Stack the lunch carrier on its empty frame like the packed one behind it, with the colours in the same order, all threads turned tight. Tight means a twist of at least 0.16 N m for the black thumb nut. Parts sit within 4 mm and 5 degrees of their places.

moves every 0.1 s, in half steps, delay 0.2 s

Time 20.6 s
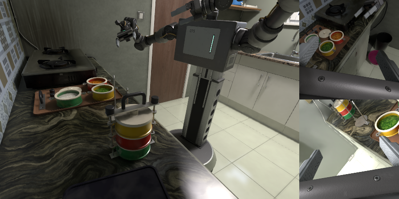C528 R463542519514536408410543503110e482557623 L532504471417541538552530580110e616469389

hold
R500494500 L500494500
R500482500e500482500 L500482500e500482500
R500464500e500464500 L501466498e500466500
R502452501e498454499 L503452499e503454499
R503450499e497454501 L502450501e503454502
R501454498e497456501 L500454500e502458501
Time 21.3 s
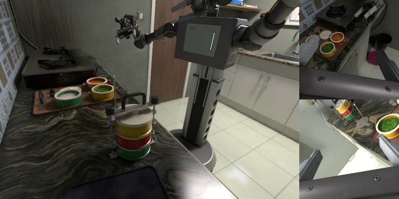C528 R463537519514536408410543503110e482553623 L532499471417541538552530580110e616465389

R500460500e500460500 L500460500e500462500
R500464500e500462500 L500462500e498462499
R500472500e504468501 L500472500e494464498
R500486500e504482501 L500486500e494478498
hold
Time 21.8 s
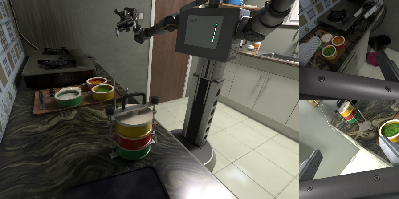C528 R463526519514536408410543503110e482541623 L532488471417541538552530580110e616453389

hold
hold
hold
L497512508514502493500
L492528519530504487500
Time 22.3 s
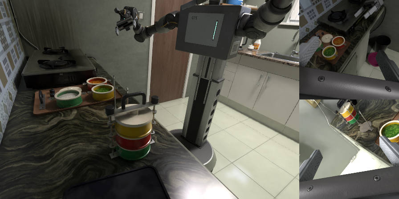C528 R463525519514536408410543503110e482539623 L532486471417541538552530580110e616451389

L486540529547506480500
L482546534556508477500
L482548534563508474500
L485544531564506473500e460620466
L487536523564504473500e471622476
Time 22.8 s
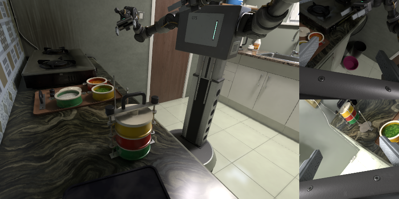C528 R463524519514536408410543503110e482539623 L529495478426537557558490581110e607465383

L490534519565502474500e480628480
L487534513564498475500e488634485
L485532504563496474500
L485534497564496473500
L487534491564494473500
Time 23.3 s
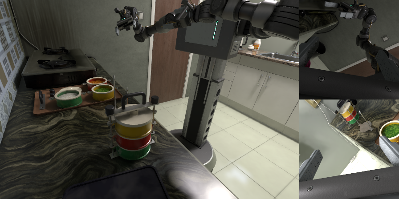C528 R463524519514536408410543503110e482539623 L525505484434515574549434557110e599499376

L488540485564492473500
L489544481562490472500
L491552477560488470500e539618528
L491558475560486470500e544612534
L496566471560484470500e554608541
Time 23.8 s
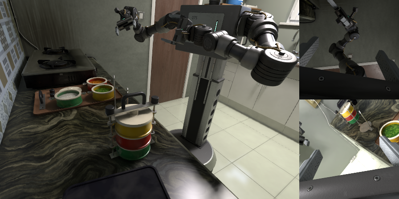C528 R463524519514536408410543503110e482539623 L521516480429490570523403509110e604535379

L499576468559484469500e562606548
L505584467557482468500e568598553
L510592471555480467500e572590558
L518604473557480465500e581582563
L524610475554480466500e582570564
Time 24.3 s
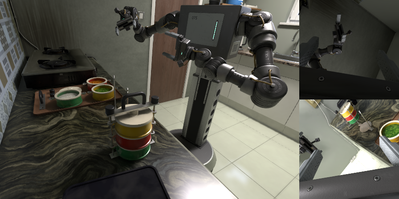C528 R463524519514536408410543503110e482539623 L521536472415480549496410457110e619563391

L524618471552478465500e578556559
L518626466548476464500e568540553
L508628459539478466500
L499628454533480469500
L496628452527480470500
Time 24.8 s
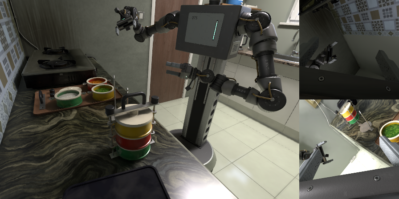C528 R463524519514536408410543503110e482539623 L526568463403493523485444419110e640580406

L497628450524480471500
L504626455522482471500e508508513
L512626460522482471500e507508512
L520630463520480470500
L528628468520480470500
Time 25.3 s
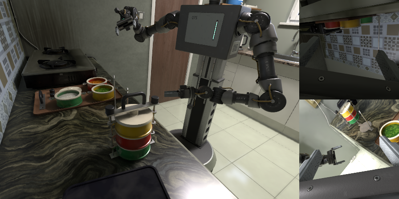C528 R463524519514536408410543503110e482539623 L526603451402517507488469406110e647583412

L538628472520482470500
L544626477517482471500e511508519
L551624481517482471500e510510521
L557622487517482471500e512512525
L565620493516482472500e513512528
